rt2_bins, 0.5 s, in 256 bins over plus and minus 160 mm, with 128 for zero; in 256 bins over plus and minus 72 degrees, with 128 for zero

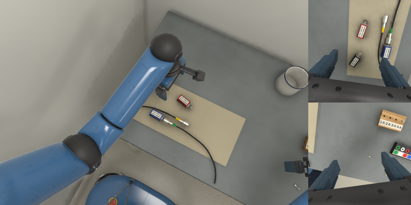R 514 -357 151, 9 -1 -100, 47 -88 5, 94. L 566 98 126, 7 -10 -99, -99 8 -8, 94. Base. Camera 268 3 871, 27 14 -95, 48 -88 0

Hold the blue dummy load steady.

0 130 201 123 149 121 137 158 111 134 117 112 130 128 150 128 128 128
